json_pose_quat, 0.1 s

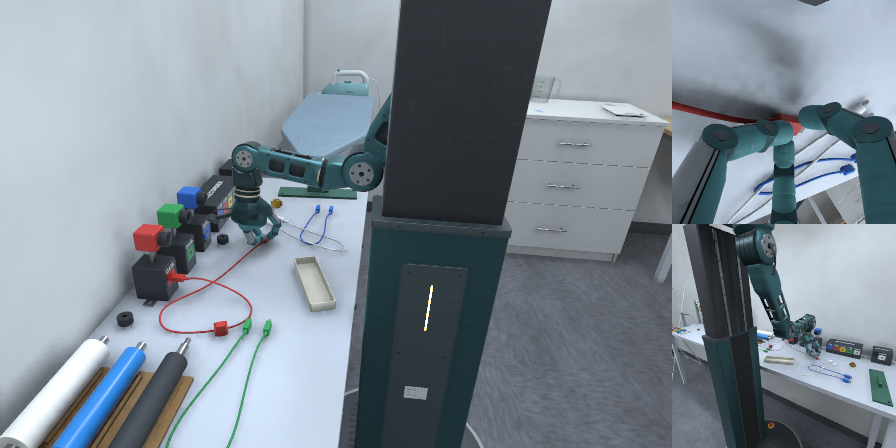R 162 395 19, 49 -11 -86, 84 -21 50, 10, tips 0 0 147, 20 11 152, -15 9 152. Base. Camera -884 119 596, 89 7 -45, 10 -99 4
{"arm": {"position": [0.162, 0.395, 0.019], "rotation": [0.202, 0.760, 0.594, 0.166], "gripper": 0.010, "thumb": [0.000, 0.000, 0.147], "index": [0.020, 0.011, 0.152], "middle": [-0.015, 0.009, 0.152]}, "base": [0.000, 0.000, 0.000]}

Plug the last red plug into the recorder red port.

{"arm": {"position": [0.161, 0.394, 0.011], "rotation": [0.204, 0.760, 0.596, 0.161], "gripper": 0.021, "thumb": [0.000, 0.027, 0.117], "index": [0.013, 0.008, 0.152], "middle": [-0.014, 0.008, 0.152]}}
